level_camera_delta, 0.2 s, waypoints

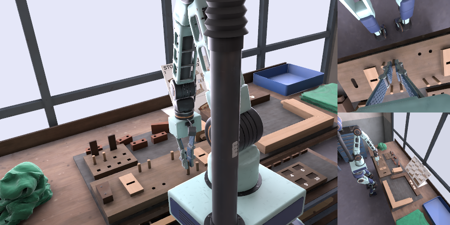R 21 636 917, 1 100 0, -88 1 -48, 11. Base. Camera 731, -3 43 90, 100 7 0

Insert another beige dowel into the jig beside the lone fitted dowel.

R500511500500500500489 B500500500
